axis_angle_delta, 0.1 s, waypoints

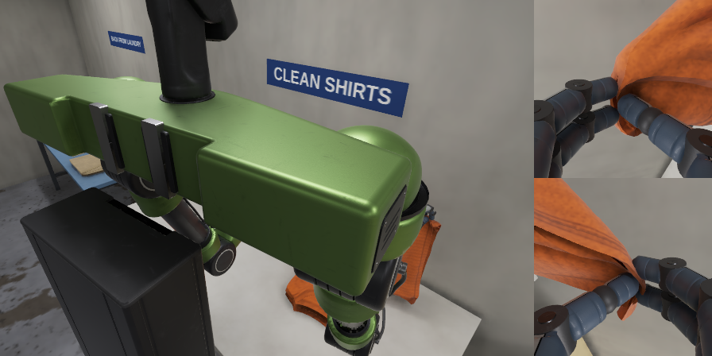R 678 -254 422, 84 -36 -40, 37 -16 91, 0, tips 0 2 142, 12 14 145, -12 16 145. L 697 188 450, 95 2 -31, -31 -1 -95, 0, tips 0 5 144, 12 -12 147, -12 -10 147. Base. Camera -235 -316 1017, 71 51 -50, 58 -82 -1

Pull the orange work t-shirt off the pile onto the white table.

right position: 1.2 -1.6 4.2; rotation: -0.20 -0.58 0.79 8.7; thumb: 0.0 1.8 -1.2; index: 0.0 -1.7 -0.7; middle: 0.0 -1.5 -0.6
left position: 0.7 2.7 3.1; rotation: -0.05 0.87 0.49 1.2; thumb: 0.0 -2.4 -1.5; index: 0.0 2.3 -1.1; middle: 0.0 2.2 -1.1
base: 0.0 0.0 0.0
